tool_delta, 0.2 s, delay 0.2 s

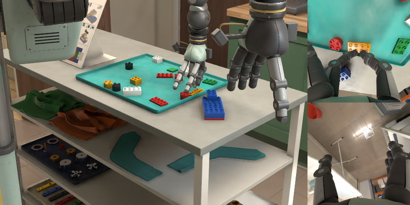R 189 357 838, 0 100 0, -29 0 96, 126, tips 0 -75 145, 23 74 147, 0 74 147, -23 74 147. L 144 655 1662, -1 100 0, 58 1 82, 3, tips 0 11 145, 23 -102 130, 0 -10 147, -23 -101 131. Base. Camera 702, 0 40 92, 100 1 0

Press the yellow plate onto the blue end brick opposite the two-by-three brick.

R500500500 L499501518499499500501t500499500i500498498m500500500r500497497 B500500500
